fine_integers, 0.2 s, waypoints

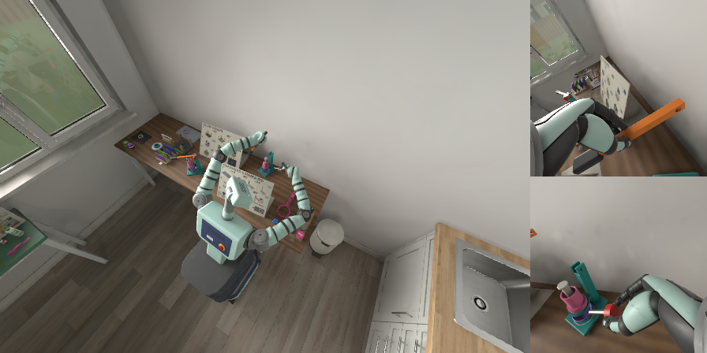R 687 -37 199, -15 73 -67, 96 -4 -26, 11, tips 14 23 105, 13 54 105, 6 38 53. L 693 208 289, 33 -5 -94, 19 -98 11, 7, tips 12 -29 105, 19 -48 105, 3 -50 105. Base. Camera -136 -434 1370, 49 31 -82, 56 -83 2
68732,-3687,19897,-17936,-15261,-5097,1063,1379,2271,10481,1311,5400,10536,556,3787,5291,69294,20845,28902,30045,3095,4971,748,1161,-2891,10504,1896,-4766,10549,312,-5032,10537,0,0,0

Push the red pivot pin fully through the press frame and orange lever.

70620,-2196,19588,-17815,-13464,-5431,0,1486,3373,10229,1466,4279,10214,554,3738,5358,69606,17398,26053,30174,644,4667,0,1360,-4294,10090,1760,-3810,10169,350,-4662,10375,0,-2,0
